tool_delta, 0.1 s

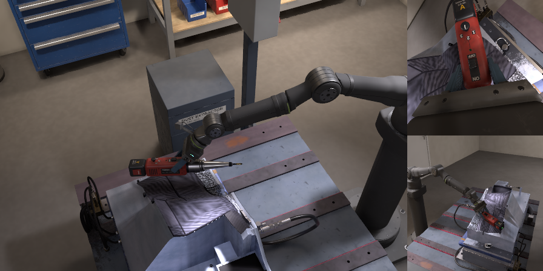R -158 1374 1058, -66 73 -18, 3 26 96, 56. Camera 1835, -3 75 66, 100 4 0

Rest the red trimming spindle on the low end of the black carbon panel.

R496494504499501500490
